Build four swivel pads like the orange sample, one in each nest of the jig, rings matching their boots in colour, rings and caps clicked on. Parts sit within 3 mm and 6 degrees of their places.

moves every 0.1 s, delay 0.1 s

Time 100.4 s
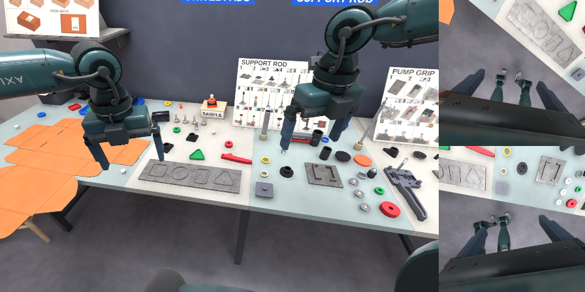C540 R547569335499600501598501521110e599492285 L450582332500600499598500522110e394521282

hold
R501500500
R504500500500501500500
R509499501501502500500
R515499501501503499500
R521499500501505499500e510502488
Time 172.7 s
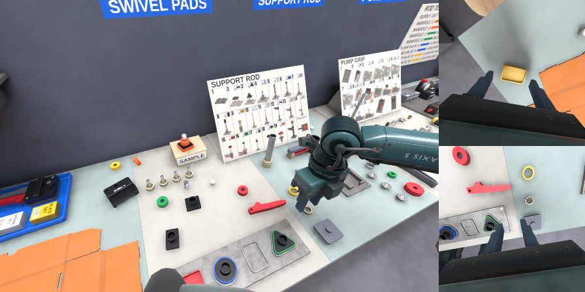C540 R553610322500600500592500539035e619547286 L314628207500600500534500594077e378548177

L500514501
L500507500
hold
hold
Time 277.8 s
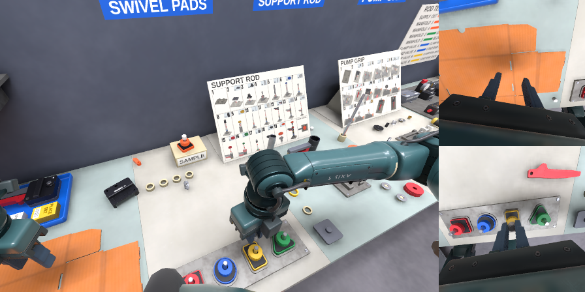C540 R518615303500600500588500547014e593560310 L407609289500600501600500504044e363548228

R504510490
R502511496
R501510499
R500510500
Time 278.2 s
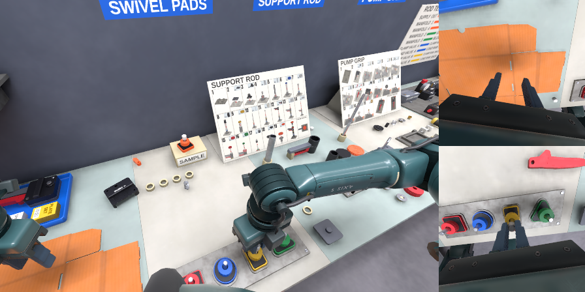C540 R519619301500600500589500546014e594561309 L407609289500600501600500504044e363548228

R500510500
R500510500
R500512500
R501515499
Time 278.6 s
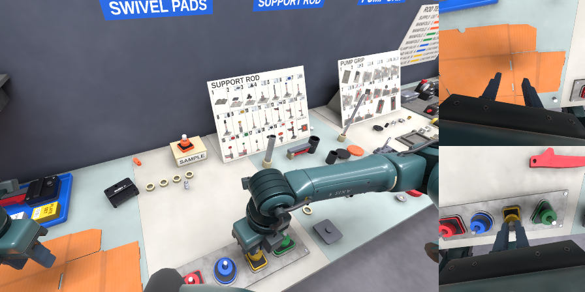C540 R519622301500600501589499546015e594563309 L407610289500600501600500504044e363548229

R501515499
hold
hold
hold
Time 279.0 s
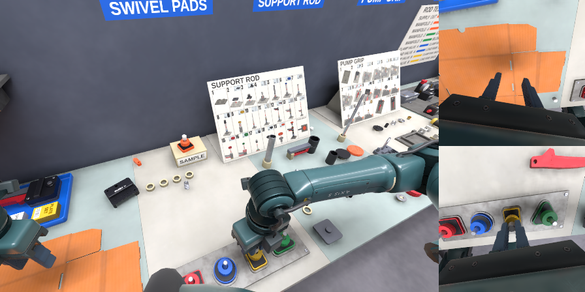C540 R519622302500600501589499546015e593563309 L407610289500600501600500504044e363548229

R502509499
R502503499
R501497499499500500500
R501493499
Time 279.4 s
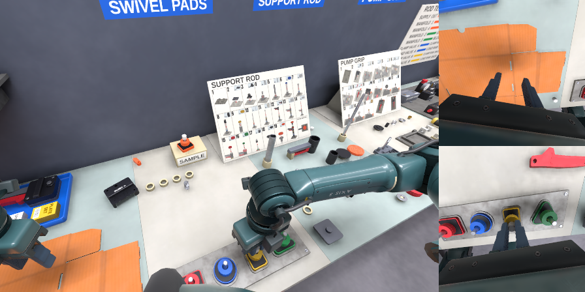C540 R519621301500600500589500546014e594563309 L407609289500600501600500504044e363548228

R500493500
hold
hold
R500499500
R500500500 L498501499500499500490
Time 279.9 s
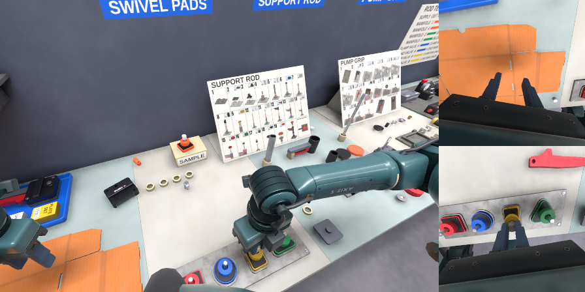C540 R519620301500600500589500546014e594562309 L407609289500600501600500504044e363548228

R500503500 L489502496500497500500
R500507500500500500511 L479503491500494501500
L467504486500489501500
R500500500 L457505482501484501500
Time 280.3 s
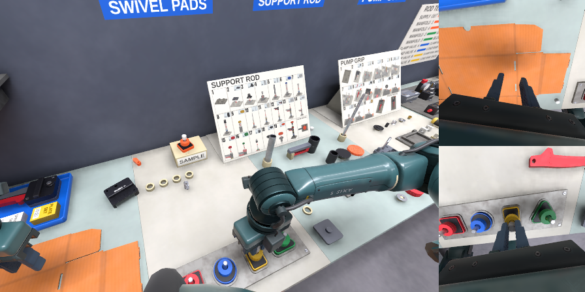C540 R519621301500600500589500546021e594563309 L400610287499600501599501511034e363545220

R500493500 L453505481502483501500
R502485502 L453505480502483501500
R510479507500501500500 L453506481501483501500
R520478513500502500500 L453506481501483501500
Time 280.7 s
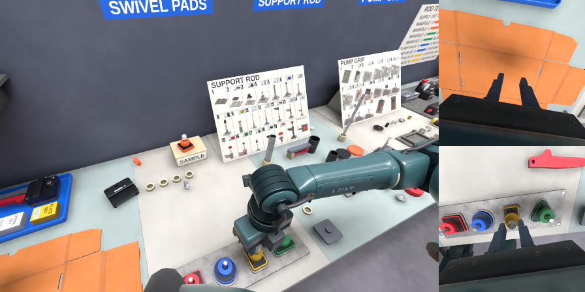C540 R520618301500600500589500546025e594561309 L382612280498600503594501533034e364540208

R529484519500502500500 L454505480501483502500
R536490523500503500500 L454505480501483502500
R538495524499503500500 L453506481501483501500
R538497525499503500500 L453506481501483501500e503498491
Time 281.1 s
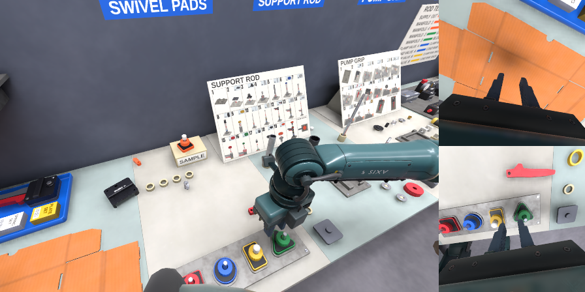C540 R532610309500600500590500543025e607554301 L361615271495600503582502557034e366535198

R537499524500503500500 L454506481501483502500e503501491
R535500522 L454507481502483502500e502500495
R527501518500501499500 L453508480501482502500
R517500512500501499500 L453507480501483501500
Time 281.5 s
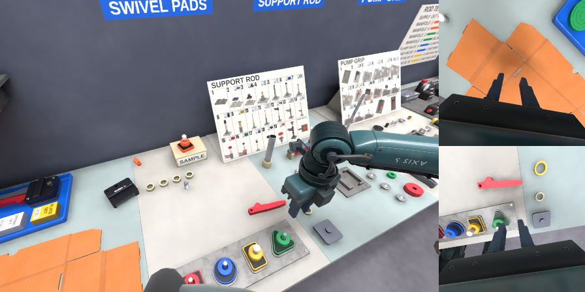C540 R550610320500600500592501540025e618548287 L338618262492600504562502579034e367535195

R508500506501501500500 L454507481501483501500
L454507481501483502500
L454508481502483502500
R500501500 L454508481502483501500
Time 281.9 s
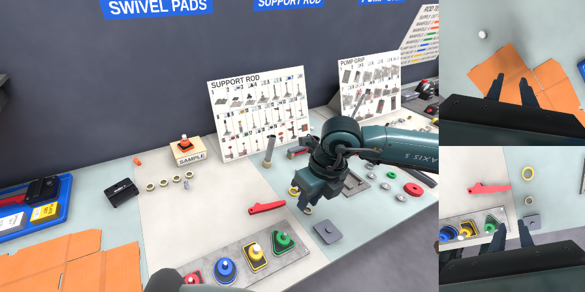C540 R553610322500600500592500539025e619547286 L317621254489599503539501592034e366537199

L456507481501484501500
L460506483501485502500
L469505487500489502500
L481503492500494501500
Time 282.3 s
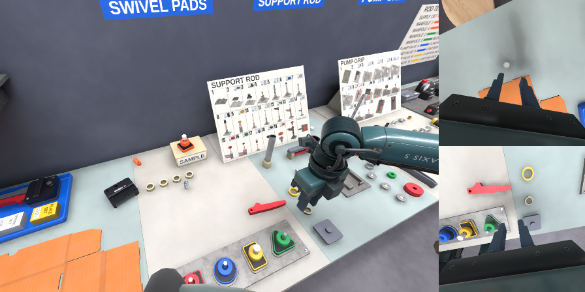C540 R553610322500600500592500539025e619547286 L298624246487599502516500599034e364542208

L491501497
L498500499
hold
hold
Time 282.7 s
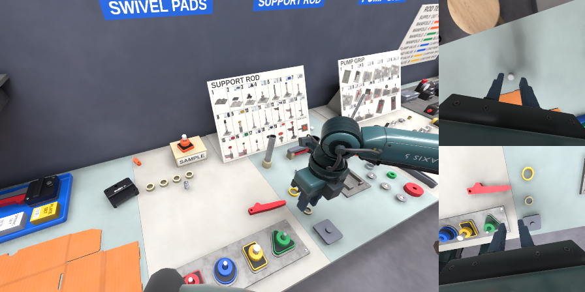C540 R553610322500600500592500539025e619547286 L295625245487599502513500599034e363543210

L501512500
L502522500500501501500
L501522500
L501515500
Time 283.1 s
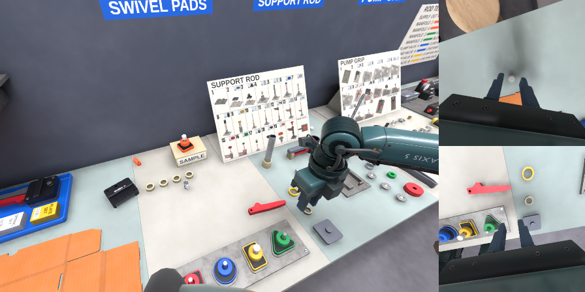C540 R553610322500600500592500539025e619547286 L295630244486599502513500599034e363544211

L500508500
hold
hold
L501500500500500500473
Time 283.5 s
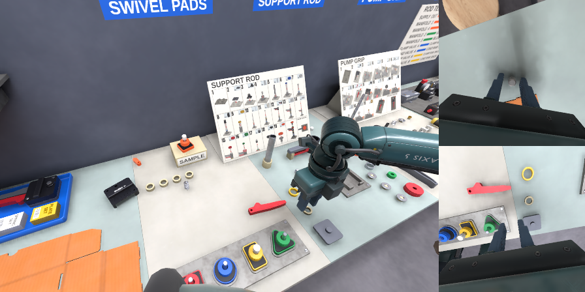C540 R553610322500600500592500539025e619547286 L295634244486599502513500599034e363546213

hold
L500499500
hold
hold
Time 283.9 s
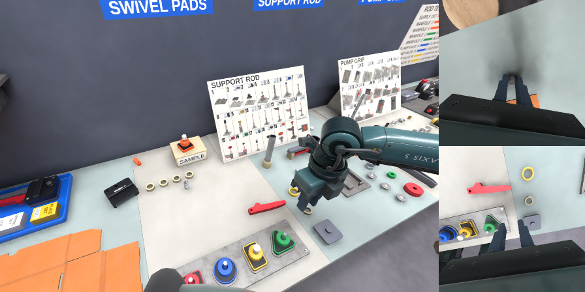C540 R553610322500600500592500539025e619547286 L295634244486599502513500599016e363546213

hold
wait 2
L502490501500501500500
L508480503500503500500
L522476508500506500500
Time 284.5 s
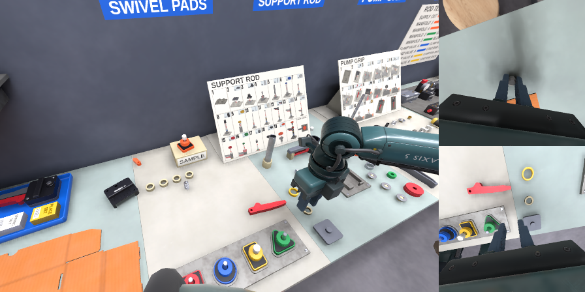C540 R553610322500600500592500539025e619547286 L296631245486599502515500599015e364543209

L536477513500509500500
L545482516500510500500
L549488517500511499500e508489475
L550494518500512499500
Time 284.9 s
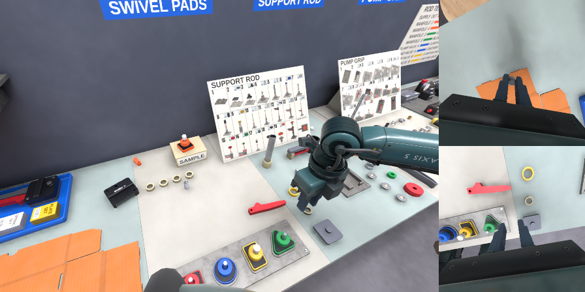C540 R553610322500600500592500539025e619547286 L310622250485599504526500597015e366536199

L550498519500511499500
L551499518500511499500
L550499518500511500500
L550499518500511500500
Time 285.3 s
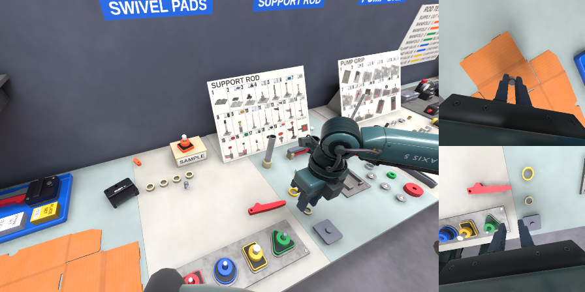C540 R553610322500600500592500539025e619547286 L332621257487599506542500591015e369533193

L550499518500511499500
L550498519500512499500
L550499518500512499500e497507506
L550499518500511500500
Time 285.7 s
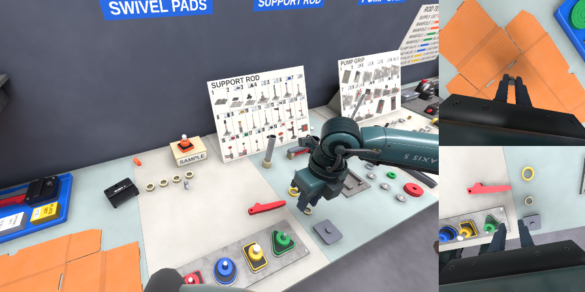C540 R553610322500600500592500539025e619547286 L355620265488599508557500582015e368532193

L550498519500511500500
L550498518500511500500
L550499518500511499500
L550499518500511499500
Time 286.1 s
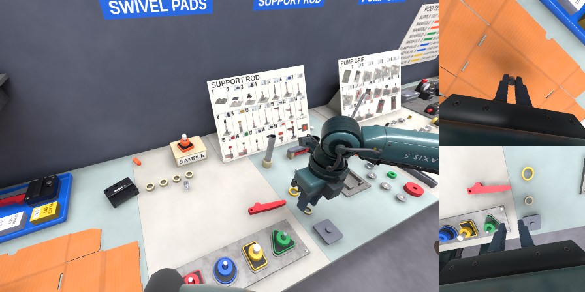C540 R553610322500600500592500539025e619547286 L377619273489599510571501571015e366536200

L550499518500511500500
L551498519500511500500
L550498519500511500500e496520544
L550499517500511500500
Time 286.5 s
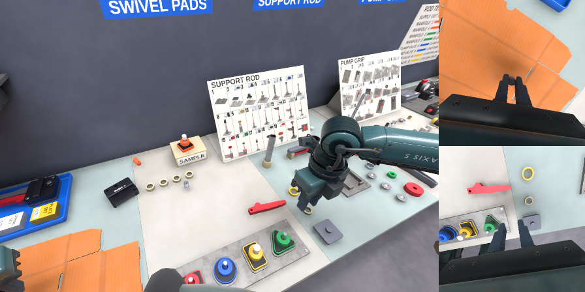C540 R553610322500600500592500539025e619547286 L403618281492599512583500556015e363547220

L551498517500512499500
L551499515499512499500
L552498513500511500500
L553498510500511500500
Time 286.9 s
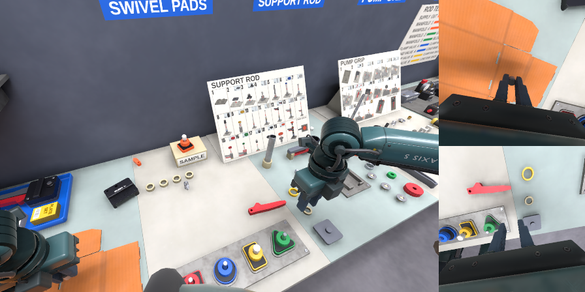C540 R553610322500600500592500539025e619547286 L425618288494599512592500540015e367557243

L553498508500511500500
L553499507500511500500e530514553
L553499505500511499500e534512549
L553498505500511499500
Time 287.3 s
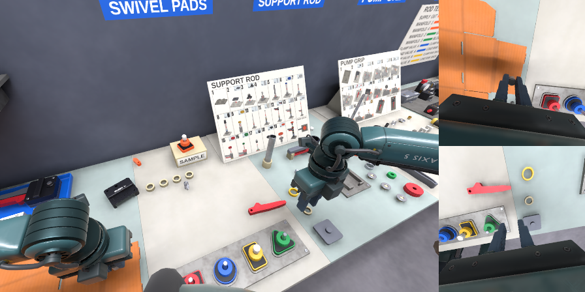C540 R553610322500600500592500539025e619547286 L446617291496599513596501526015e377563261

L553498505500511499500
L553498506500512500500
L554498505500512500500
L554498505500511500500
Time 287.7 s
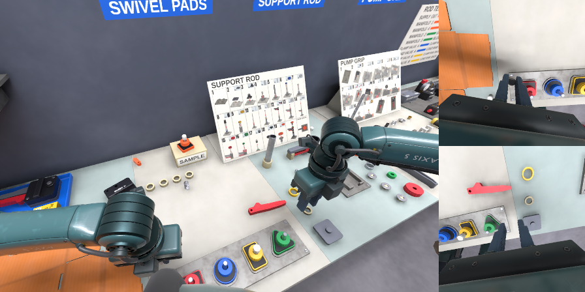C540 R553610322500600500592500539025e619547286 L473616293498599514600501507015e401568283

L553498505500511499500
L550498505500510499500
L543499504500508499500e541502513
L530499502501505500500e529503507
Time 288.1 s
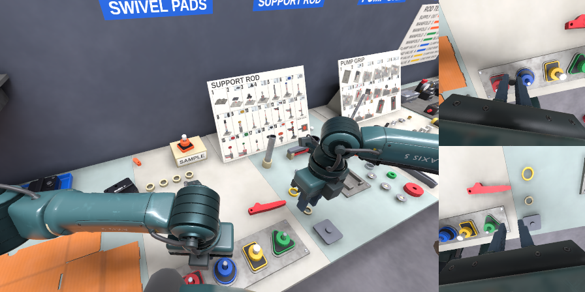C540 R553610322500600500592500539025e619547286 L495615295501599513600501491015e422569292

L517499501501503500500
L507500501
hold
L500500500
